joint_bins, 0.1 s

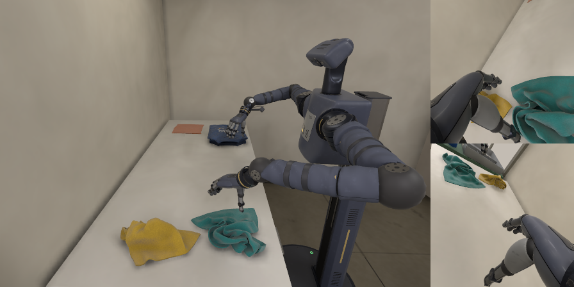R joints 74 93 -84 119 118 -42 -46, 420 -314 996, 10 15 -98, 55 81 18, 96, tips 15 -12 123, 22 106 124, 4 106 125, -13 107 121, -28 105 102. L joints 57 91 -70 125 88 -33 -8, 441 303 980, 13 -10 -99, -76 63 -16, 96, tips 15 12 123, 21 -106 124, 4 -106 125, -13 -107 122, -28 -105 102. Torso joints 718. Base. Camera 419 1022 1487, 9 -92 -38, -100 -10 0

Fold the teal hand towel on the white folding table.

128 128 128 128 128 128 128 255 128 128 128 128 128 128 128 128 128 128 128 128 128 128 128 128 128 128 127 130 128 126 255 128 128 128 128 128 128 128 128 128 128 128 128 128 128 128 128 128 128 132
